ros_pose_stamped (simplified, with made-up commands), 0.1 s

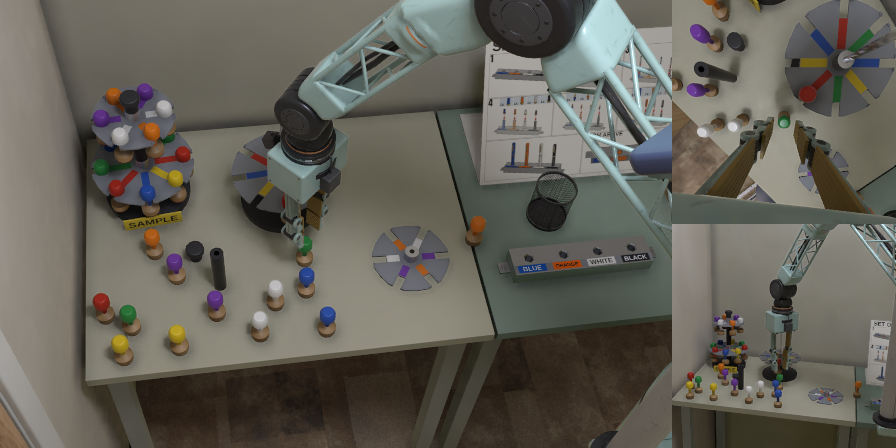R 518 611 898, 0 0 -100, 66 -75 0, 41. Camera -424 761 2296, 55 -12 -82, -15 -99 5
pose: {position: {x: 0.5181, y: 0.6108, z: 0.8976}, orientation: {x: -0.935, y: -0.355, z: -0.002, w: 0.001}}
gripper: {position: 0.0414}

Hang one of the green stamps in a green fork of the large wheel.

pose: {position: {x: 0.5181, y: 0.6108, z: 0.8953}, orientation: {x: -0.935, y: -0.355, z: -0.002, w: 0.001}}
